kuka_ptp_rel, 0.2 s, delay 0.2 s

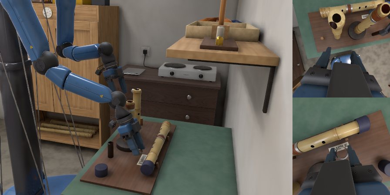R joints -9 14 57 -12 -46 24, 591 -169 62, 46 -7 -89, -16 -99 0, 41. L joints -21 -15 118 0 -78 0, 412 87 213, 40 -15 -91, -36 -93 0, 65. Torso joints 816. Base. Camera 854 -1107 623, -23 92 -32, 97 26 4

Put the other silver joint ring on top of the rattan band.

R: PTP_REL {A1 0.00, A2 -2.29, A3 11.22, A4 2.99, A5 -8.38, A6 -6.37}
R: GRIP(31.4)
